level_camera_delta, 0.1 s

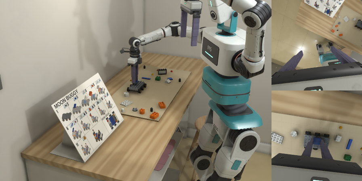R -5 850 1998, 0 100 0, 37 0 93, 31. L 229 393 1387, 0 100 0, -19 0 98, 128. Base. Camera 923, 0 42 91, 100 0 0

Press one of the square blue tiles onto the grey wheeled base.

R500506500500500500496 L500500500
